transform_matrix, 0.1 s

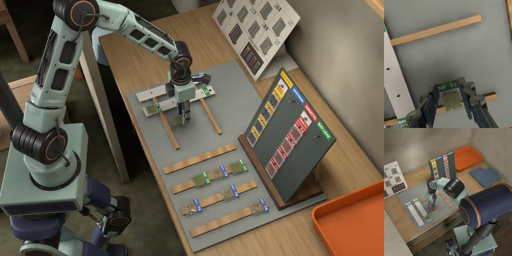R 419 252 77, 0 0 -100, 31 -95 0, 36. Base. Camera 416 -723 1303, 2 60 -80, 100 -7 -3
matrix: 0.950 0.311 0.001 0.419 0.311 -0.950 0.002 0.252 0.002 -0.002 -1.000 0.077; gripper: 0.036
base: 0.000 0.000 0.000

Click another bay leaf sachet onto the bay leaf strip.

matrix: 0.950 0.312 -0.001 0.389 0.312 -0.950 0.005 0.296 0.001 -0.005 -1.000 0.076; gripper: 0.031
